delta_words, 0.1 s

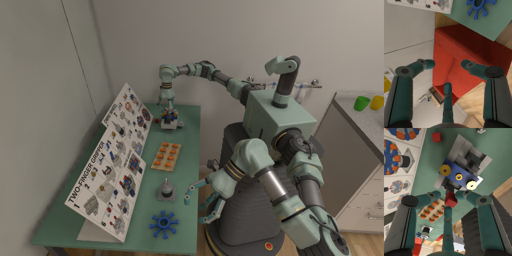R -131 754 1108, -1 99 -13, 100 0 -7, 33, tips 0 -25 146, 21 13 147, -21 12 146. L 34 611 369, -63 70 -33, 43 67 61, 59, tips 0 38 146, 32 -19 147, -32 -19 147. Base. Camera 1711, 2 62 78, 100 -3 0

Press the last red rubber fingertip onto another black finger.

R up 11 open 2t500500500i501500500m500500500 L tipaway 0 open 1t500500500i500500500m500500500 B500500500
